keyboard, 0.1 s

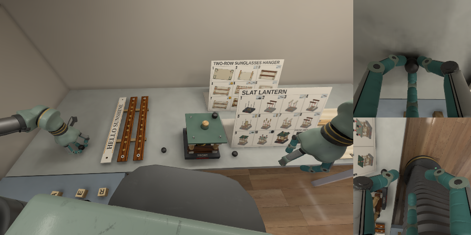R 389 426 166, 0 100 -1, -26 -1 -96, 53, tips 0 -35 147, 30 17 147, -30 17 147. L -490 608 305, 0 100 0, 83 0 55, 24, tips 0 19 147, 17 -10 147, -18 -10 147. Base. Head 8 50. Camera 1426, 0 77 63, 100 0 0

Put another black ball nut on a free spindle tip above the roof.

L> x17 thumb 0 -5 -4 index -6 4 -5 middle 6 3 -5
